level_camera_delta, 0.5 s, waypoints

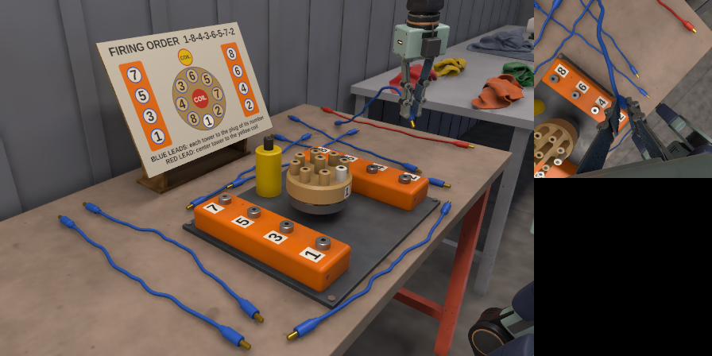R 328 314 982, 3 100 7, 96 -5 26, 16. Base. Camera 1311, 0 45 89, 100 0 0

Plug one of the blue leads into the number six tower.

R339480406553476530484 B500500500
